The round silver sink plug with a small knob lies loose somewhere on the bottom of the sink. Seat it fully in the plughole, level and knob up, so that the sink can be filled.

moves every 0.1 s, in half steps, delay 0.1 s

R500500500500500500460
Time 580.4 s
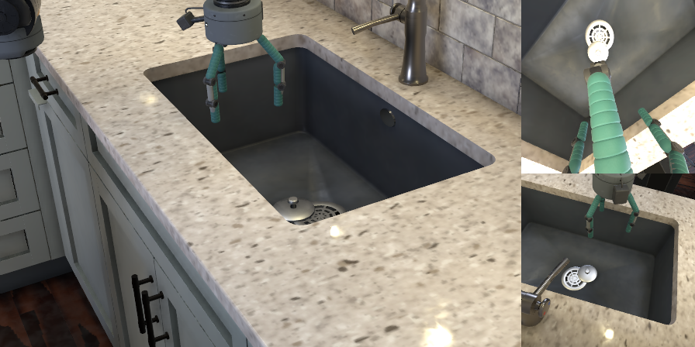C530 R481671611500600500544500410128e435562606

R502504499500500500460
R506512500500500500460
R514528499499500498460
R523544499500500496460
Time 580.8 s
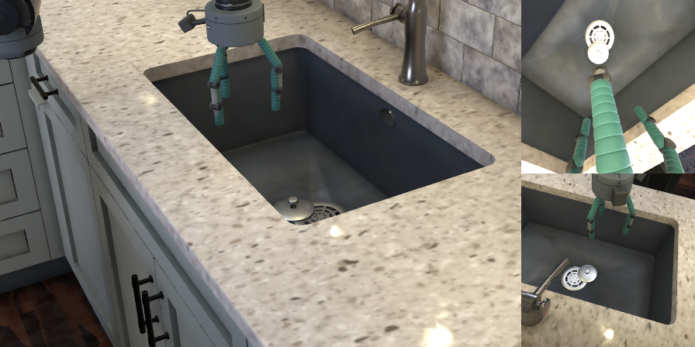C530 R482673611501600500544500410109e435563606

R532558500500500494460
R540570497498500490460
R542580499499500487461
R545582500499500487500
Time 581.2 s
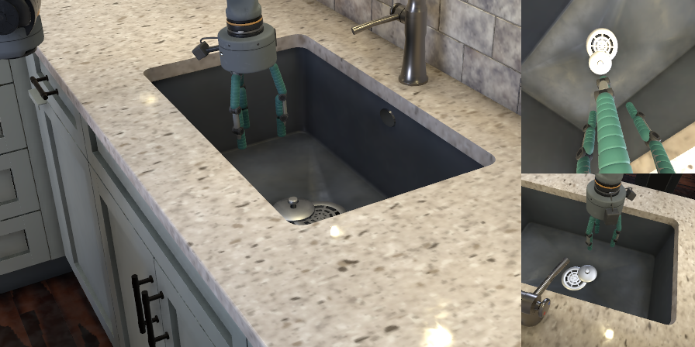C530 R490687611506600499544497410073e443571607

R544578498499500487500
R542574499500500489500
R533562498
R525546499500500496500
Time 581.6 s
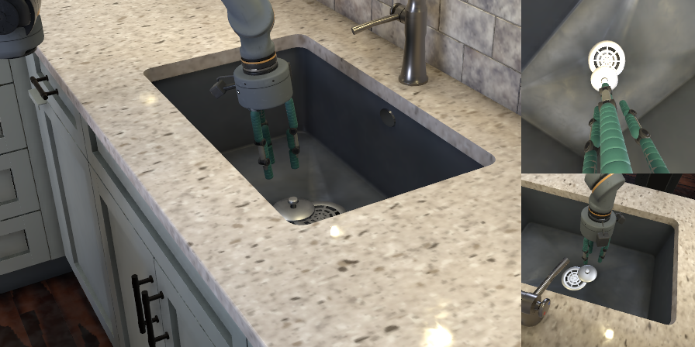C530 R499704611512599499544494410048e451584607

R517528500
R509512501
R502504499
R500502500
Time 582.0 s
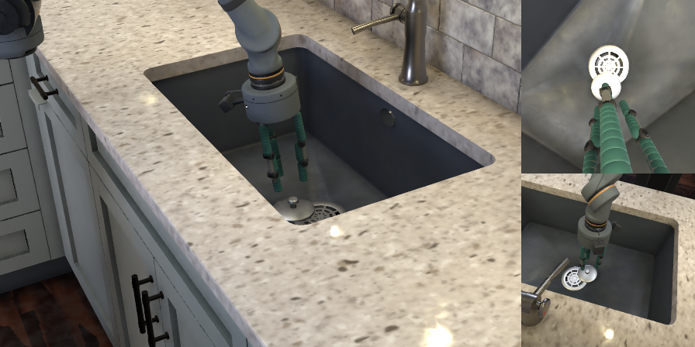C530 R502709611514599499544493410048e454591607

hold
hold
R502502499
R504510500
R507520502
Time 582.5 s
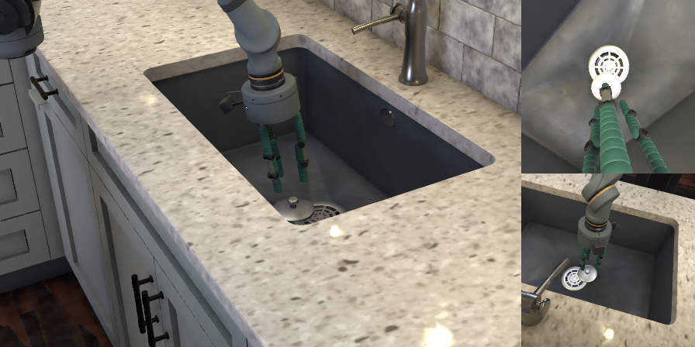C530 R502710610514599499544493410048e455591607

R509536501
R510548498
R508546499
R506534500
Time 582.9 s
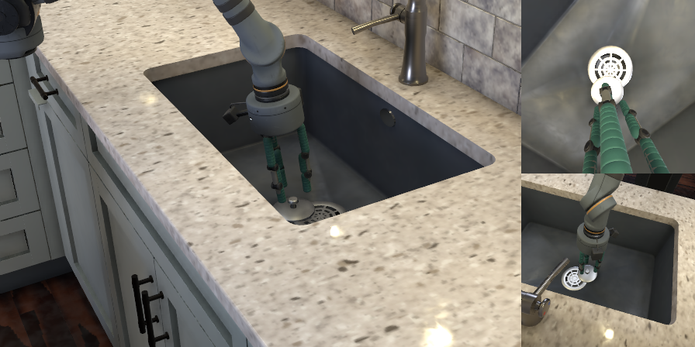C530 R504717610513599499544493410048e457598607

R503518501
R502508499
hold
R500502500
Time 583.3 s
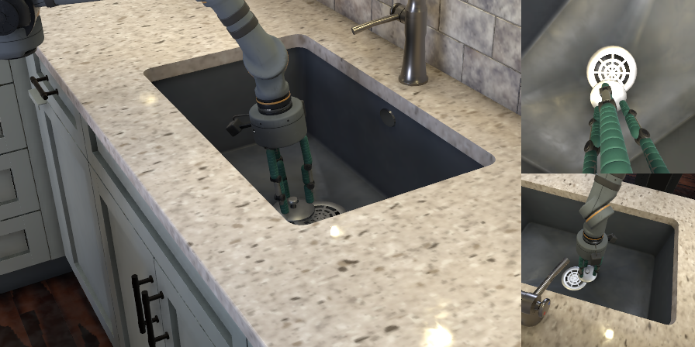C530 R505722611514599499544493410048e458603607

hold
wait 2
R500500500500500500460
R500500500500500500460
R500500500500500500460
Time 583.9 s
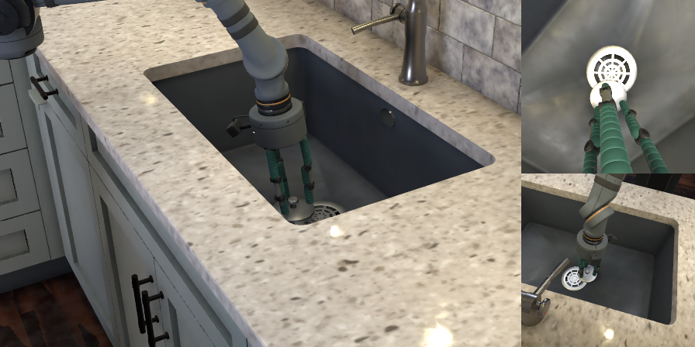C530 R505722611514599499544493410046e458603607

R500500500500500500460
R500500500500500500465
hold
hold
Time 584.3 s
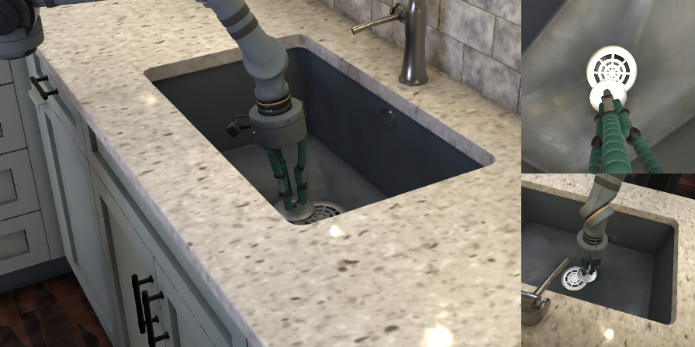C530 R505722611514599499544493410020e458603607

hold
hold
hold
R500496500
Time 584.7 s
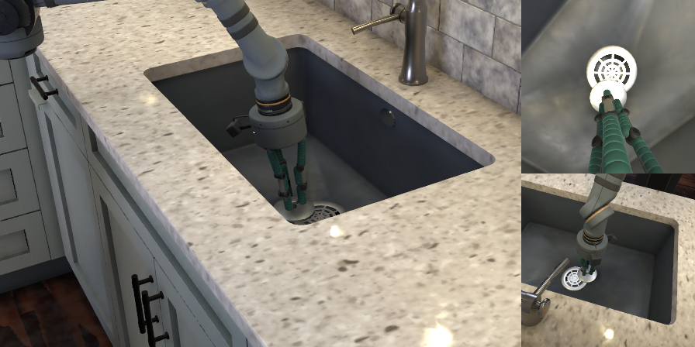C530 R505722611514599499544493410019e458603607

R502490499
R507480495
R517470489
R532468483
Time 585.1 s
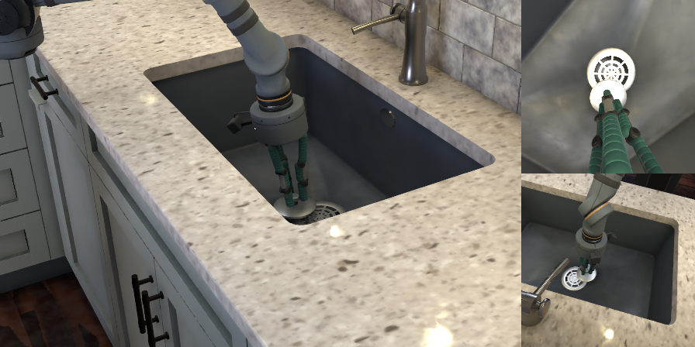C530 R506719610514599499544493410019e458602607

R547478477
R549492477
R540506482
R524512489
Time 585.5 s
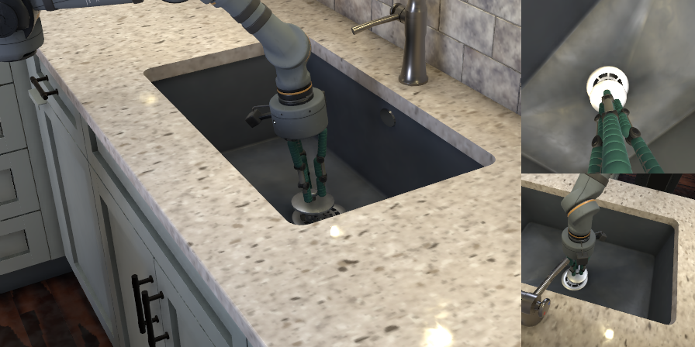C530 R515715605513599499544493410019e459605603

R511508496
R506502500
R503502501
R500502500
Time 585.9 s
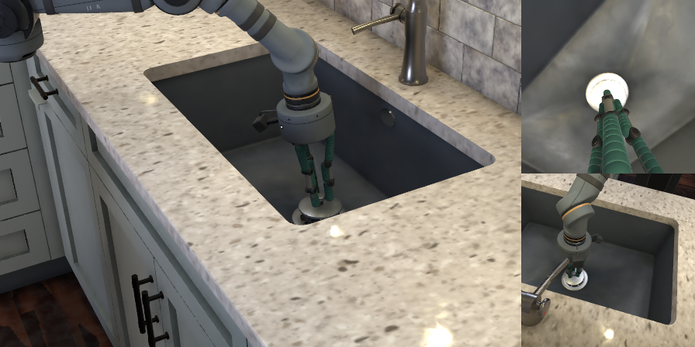C530 R517717604514599499544493410019e459610602

hold
hold
R498508501
R496518501
R499524503
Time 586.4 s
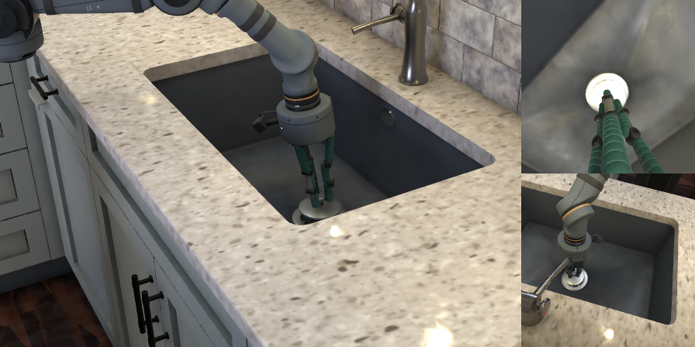C530 R517718604514599499544493410019e460610602

R501522502
R500520500
R499516498
R499514498
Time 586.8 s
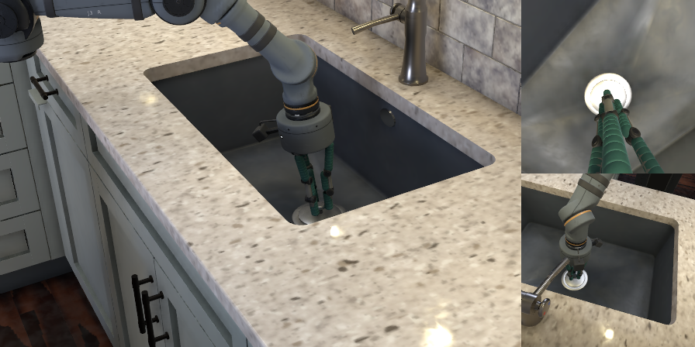C530 R517722605514599499544493410019e460614602

hold
hold
R497508499
R499504498500500500519
R499502498
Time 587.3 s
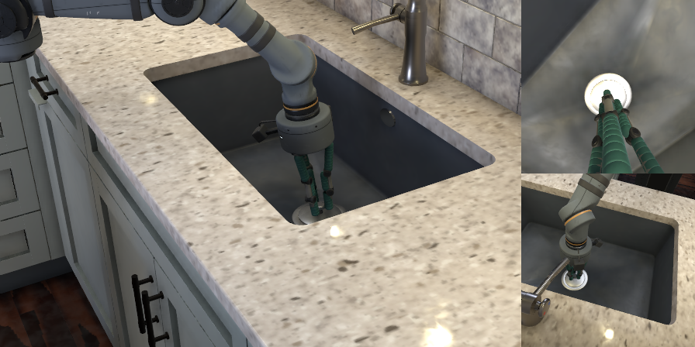C530 R517722605514599499544493410019e460614602

hold
hold
hold
hold
